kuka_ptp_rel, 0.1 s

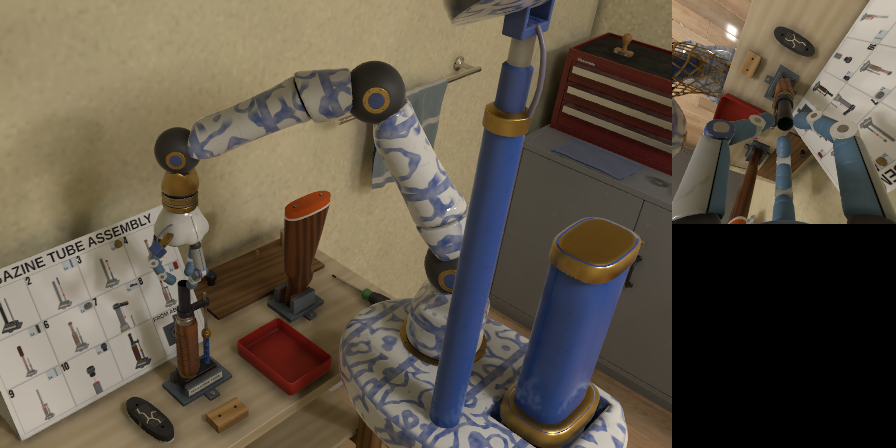R joints -28 25 19 93 -8 63 49, 412 322 277, 0 1 -100, 100 0 0, 26, tips 0 -21 146, 18 11 146, -18 10 146. Torso joints 569. Base. Camera -487 926 1095, 56 -62 -54, -71 -70 7

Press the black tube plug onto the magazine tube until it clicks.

GRIP(36.9)
SET_thumb({thumb_x 0.0, thumb_y -1.0, thumb_z 0.3})
